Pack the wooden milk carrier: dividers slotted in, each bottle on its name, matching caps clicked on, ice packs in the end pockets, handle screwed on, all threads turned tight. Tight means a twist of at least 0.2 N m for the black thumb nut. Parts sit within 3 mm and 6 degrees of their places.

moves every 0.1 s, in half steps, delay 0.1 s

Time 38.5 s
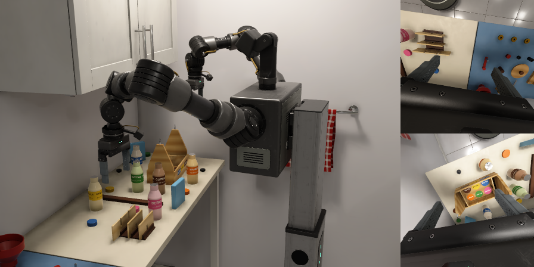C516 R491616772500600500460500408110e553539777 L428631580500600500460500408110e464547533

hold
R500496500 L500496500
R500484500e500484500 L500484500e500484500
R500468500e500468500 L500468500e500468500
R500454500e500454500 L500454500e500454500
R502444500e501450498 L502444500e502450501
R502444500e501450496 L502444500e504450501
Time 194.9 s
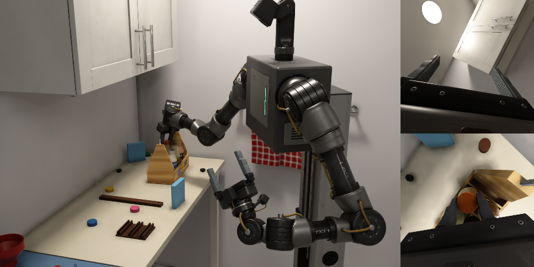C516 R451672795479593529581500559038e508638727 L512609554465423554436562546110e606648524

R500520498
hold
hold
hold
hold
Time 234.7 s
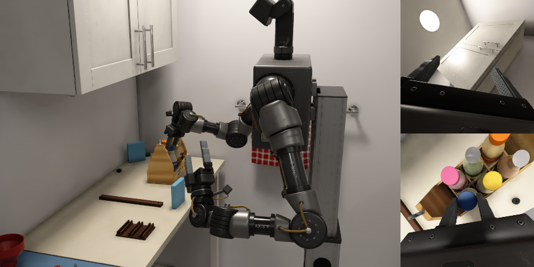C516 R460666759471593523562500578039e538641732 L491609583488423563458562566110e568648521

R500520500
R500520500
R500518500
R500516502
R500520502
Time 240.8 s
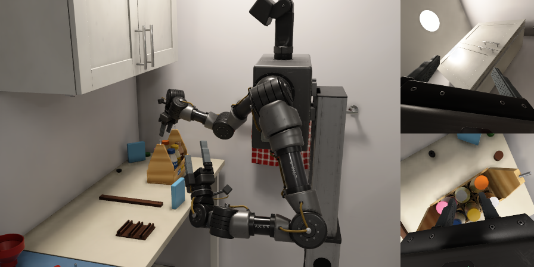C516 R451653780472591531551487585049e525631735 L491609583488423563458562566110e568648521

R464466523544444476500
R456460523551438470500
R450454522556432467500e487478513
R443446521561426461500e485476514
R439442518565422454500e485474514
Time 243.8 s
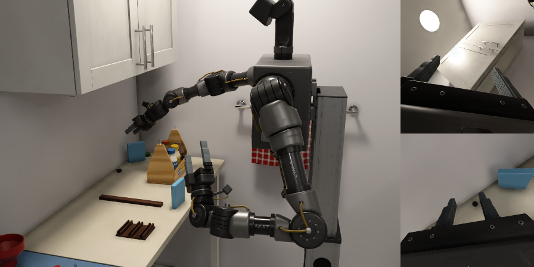C516 R408654787428562531554522581049e517587760 L491609583488423563458562566110e568648521

R532518521517480478500
R525514519512484483500
R517508510508490490500
R509506504505496495500
hold
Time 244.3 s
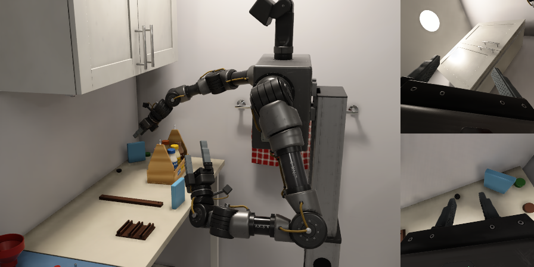C516 R416659792435570529541501591049e518585762 L491609583488423563458562566110e568648521

hold
hold
Re502506500
Re506518501
Re513528501
Re512532499
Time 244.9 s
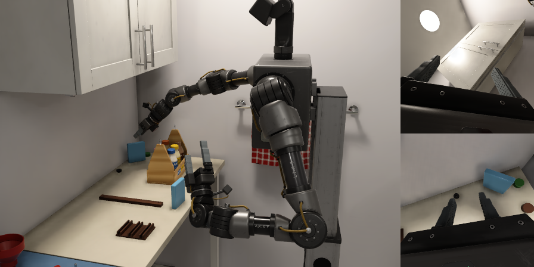C516 R416659792435571529541500591049e519586762 L491609583488423563458562566110e568648521

Re512534497
Re509534496
Re509534494
R500498500e506536492
Re508534492
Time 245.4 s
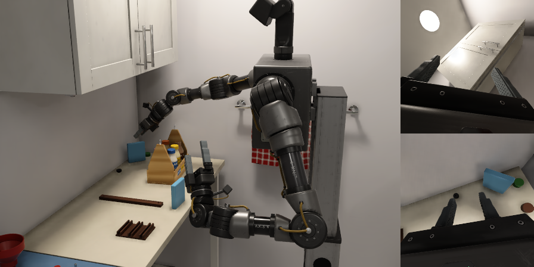C516 R416659792435571529541500591049e521595761 L491609583488423563458562566110e568648521

Re506534490
Re503536487
Re503536485
Re502534483
R500500500500500500500e502534481
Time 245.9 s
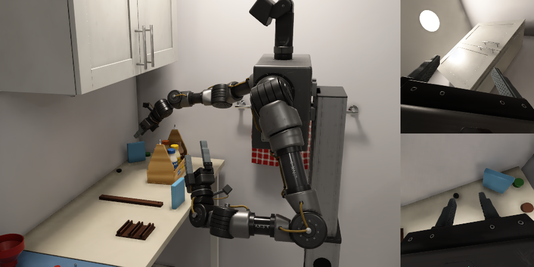C516 R416659792436571529541500591049e523603758 L491609583488423563457562566110e568648521

Re501534479
Re499534478
Re498534476
Re498534472
Re495534470
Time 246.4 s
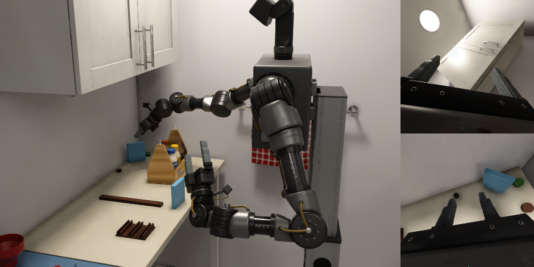C516 R416659793436571529541500591049e523611753 L491609583488423563458562566110e568648521

Re493530471
hold
hold
hold
hold
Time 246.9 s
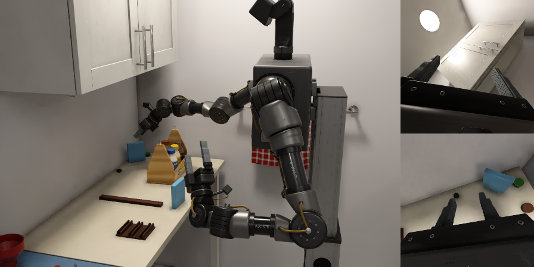C516 R416659792436571529541500591049e522617748 L491609583488423563457562566110e568648521

R499496488e502510491
R498490474500500500523e506518488
R496480446e508528482
R495468427e509532477
R495462409
R494460401
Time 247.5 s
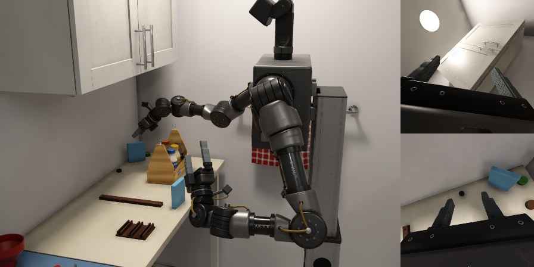C516 R416655784436571529541500591066e523622745 L491609583488423563458562566110e568648521

R494462403500498500500
R493466409
R495472425e488516466
R496476437e486514468
R497484460
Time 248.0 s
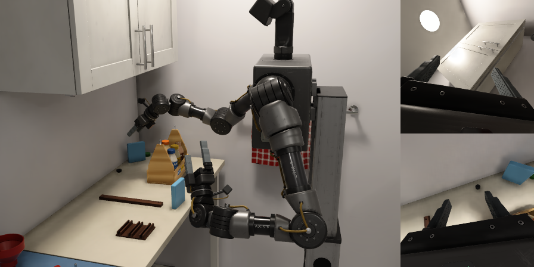C516 R415646761435571529541500591072e522628737 L491609583488423563457562566110e568648521

R498490476
hold
R499498496
hold
hold
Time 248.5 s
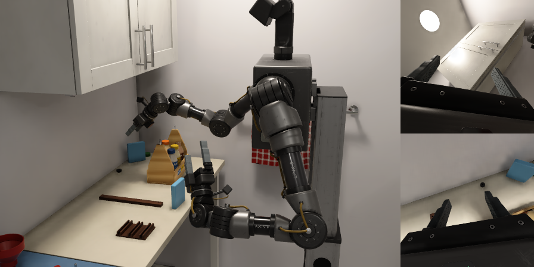C516 R414644755435571529541500591072e521629734 L491609583488423563457562566110e568648521

hold
B500500496
B500500484
B500500467
R503500505 B500500450
L501498506 B500500438
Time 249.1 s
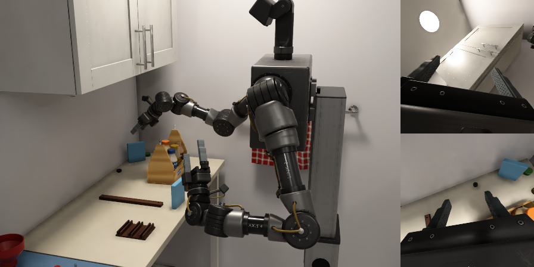C516 R422644764437571533546500589072e526629736 L489609588491423564462562569110e564648521

R505502505 B500500430
R503500503 B500500428
L500500500 B500500431
B500500440
R499500496 B500500452
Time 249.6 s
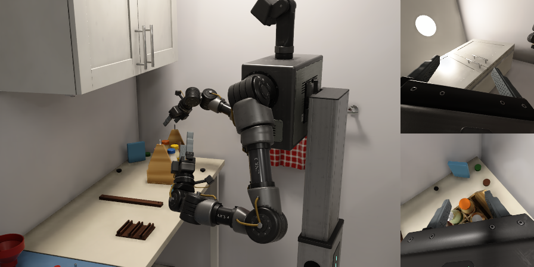C516 R462644798447571546566500575072e554629746 L484609611507423564479562576110e541648528

R497500497 B500500468
L499500496 B501500486
R495498495 L499500494 B507500497
B519500500
B533500497
